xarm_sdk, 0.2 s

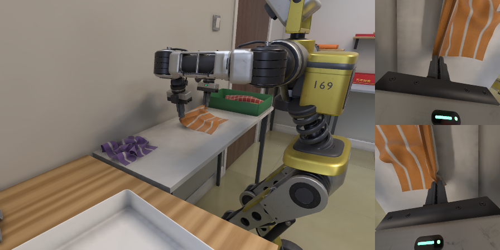R 516 -239 68, -1 18 -98, 100 3 0, 3. L 508 -13 67, 1 -17 -98, -100 -4 0, 3. Base. Camera -150 805 413, 57 -75 -35, -79 -61 1
right.set_servo_cartesian([516.0, -239.1, 67.9, -179.8, -10.2, 92.0])
right.set_gripper_position(22)
left.set_servo_cartesian([508.1, -13.3, 67.5, 179.9, -10.0, -87.7])
left.set_gripper_position(21)
base.move(0.0, 0.0, 0.0)

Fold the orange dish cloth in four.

right.set_servo_cartesian([535.9, -239.6, 53.9, -180.1, -9.9, 92.0])
right.set_gripper_position(0)
left.set_servo_cartesian([527.3, -10.8, 52.5, 180.2, -9.7, -87.7])
left.set_gripper_position(39)
